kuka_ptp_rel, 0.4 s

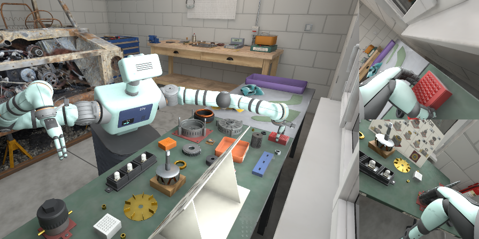R joints -28 86 94 130 141 -115 72, 388 -390 168, -12 0 -99, 99 0 -12, 81, tips 13 -10 103, 18 89 104, 3 90 105. L joints 99 67 -61 38 91 -122 137, 673 584 23, 0 0 -100, 28 -96 0, 56, tips 13 -3 104, 20 -71 105, 5 -72 105. Torso joints 38. Base. Camera 1171 -447 606, -72 54 -43, 59 80 1

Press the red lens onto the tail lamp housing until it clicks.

L: GRIP(37.5)
L: SET_thumb({thumb_x 1.5, thumb_y -26.2, thumb_z -4.0})
L: SET_index({index_x -0.6, index_y 11.5, index_z -1.4})
L: SET_middle({middle_x 0.0, middle_y 11.4, middle_z -2.5})
